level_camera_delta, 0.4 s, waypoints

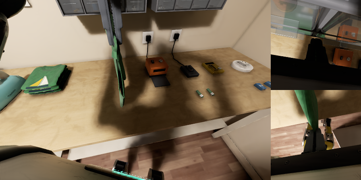R -41 72 200, 0 100 0, 98 0 22, 4. L -129 75 565, -8 87 48, 98 0 17, 4. Base. Head 12 49. Camera 428, 0 76 66, 100 0 0

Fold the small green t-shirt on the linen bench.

R500500500500500500497 L500499500500500500499 B500500503 E500500
